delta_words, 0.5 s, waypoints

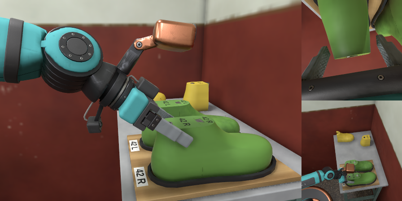R 46 159 350, 78 61 15, -19 0 98, 85. Camera 269, -1 28 96, 100 2 0

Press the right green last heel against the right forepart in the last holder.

R left 15 up 27 near 3 tipaway 0
